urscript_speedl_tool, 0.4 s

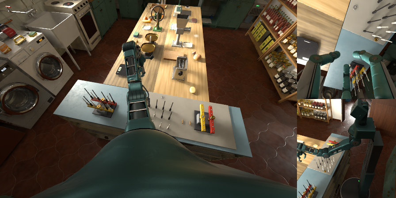R -67 566 575, 0 100 0, -35 0 -93, 39, tips 0 -28 153, 24 14 153, -24 14 153. Base. Camera 863, 0 85 53, 100 0 0

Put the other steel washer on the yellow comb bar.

speedl(in_tool([0.000, 0.000, 0.000, 0.00, 0.00, 0.00]), a=5)
rq_move(187)
set_thumb([0.000, 0.000, 0.000])
set_index([0.000, 0.000, 0.000])
set_middle([0.000, 0.000, 0.000])
set_base([0.000, 0.000, -0.498])
